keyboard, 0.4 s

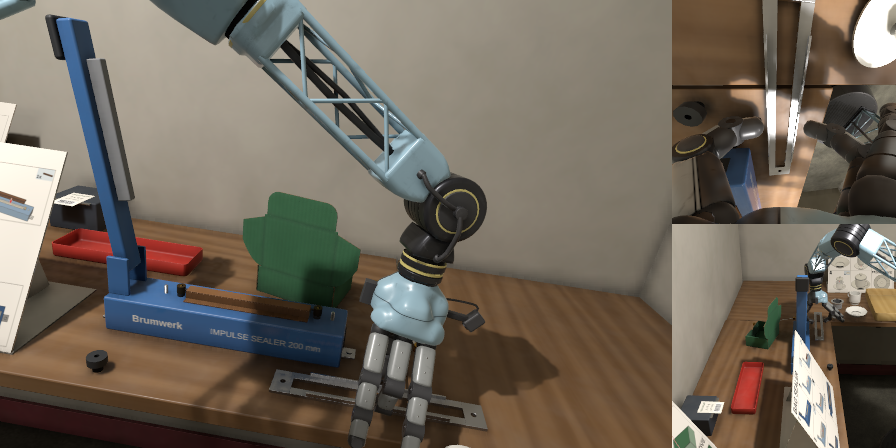R 114 417 484, -15 98 -11, -11 -13 -99, 49, tips 0 -38 159, 30 122 159, 0 35 161, -30 122 159. Camera 437, 4 34 94, 99 -12 0

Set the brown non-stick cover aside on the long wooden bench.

> a12 r62 w6 i4 l6 x8 thumb 0 1 -1 middle 0 0 -1 ring 0 -2 1
